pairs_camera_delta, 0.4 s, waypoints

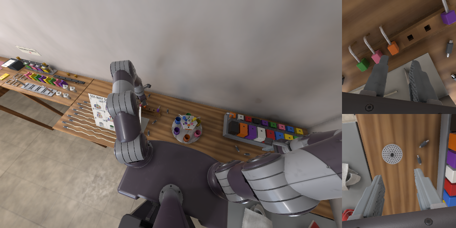R 479 205 564, 0 49 87, 21 -85 47, 48. L -229 -96 946, 0 49 87, 54 73 -42, 35. Base. Camera 921, 0 -49 -87

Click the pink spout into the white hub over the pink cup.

R: position x=+0 y=+0 z=+0 | L: position x=-43 y=-9 z=+23 rotation rx=+0.5 ry=-17.6 rz=-30.8 | base forward=+0 left=+0 turn_left=+0.0
